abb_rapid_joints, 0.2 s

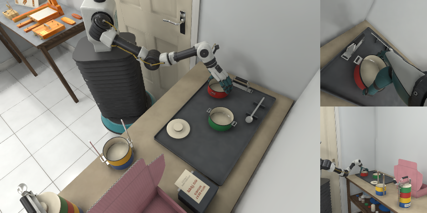R joints 60 11 59 -12 -80 32, 690 -396 838, 0 0 -100, 77 -64 0, 96, tips 16 -12 122, 21 116 117, 4 116 119, -13 114 118, -28 111 98. Torso joints 230. Base. Camera 419 -1189 1649, -6 63 -77, 100 -1 -9
MoveAbsJ [59.5,11.3,59.3,-12.3,-79.6,31.6], vmax, fine, tool0;
g_MoveTo 96.0;
Set_thumb [15.5,-12.2,121.5];
Set_index [20.9,115.8,117.0];
Set_middle [3.5,116.5,119.2];
Set_ring [-13.4,113.5,117.9];
Set_little [-28.4,110.6,98.0];
Set_torso [230.3];
Set_base [0.0,0.0,0.0];

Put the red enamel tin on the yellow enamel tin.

MoveAbsJ [63.0,11.5,61.1,-12.2,-84.5,29.8], vmax, fine, tool0;
Set_thumb [15.1,12.6,125.2];
Set_index [20.2,103.3,121.5];
Set_middle [3.8,107.2,121.0];
Set_ring [-12.9,109.6,119.3];
Set_little [-28.3,110.7,97.9];
